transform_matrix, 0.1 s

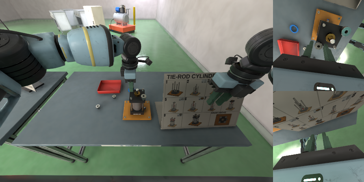R 417 -309 220, 0 1 -100, -7 -100 -1, 26. L 551 29 177, 0 0 -100, -100 -2 0, 35. Base. Head 0 45. Camera 190 0 505, 71 0 -71, 0 -100 0
right matrix: 0.998 -0.065 0.003 0.417 -0.065 -0.998 0.008 -0.309 0.002 -0.009 -1.000 0.220; gripper: 0.026
left matrix: 0.021 -1.000 0.003 0.551 -1.000 -0.021 -0.003 0.029 0.003 -0.003 -1.000 0.177; gripper: 0.035
base: 0.000 0.000 0.000
head: 0.005 0.786

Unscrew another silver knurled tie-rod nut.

right matrix: 0.998 -0.065 0.003 0.417 -0.065 -0.998 0.008 -0.310 0.003 -0.009 -1.000 0.220
left matrix: -0.452 -0.892 0.002 0.550 -0.892 0.452 -0.004 0.029 0.003 -0.003 -1.000 0.177
